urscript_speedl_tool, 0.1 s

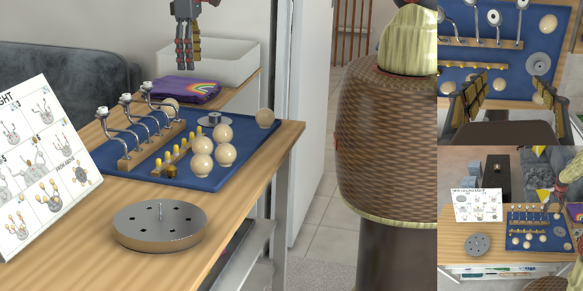R -73 515 1977, 6 100 -1, 27 0 96, 90. Base. Camera 1602, 0 36 93, 100 0 0

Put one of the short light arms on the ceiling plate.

speedl(in_tool([0.181, -0.090, 0.106, 0.00, -0.08, 0.21]), a=5)
rq_move(158)
set_base([0.000, 0.000, 0.00])
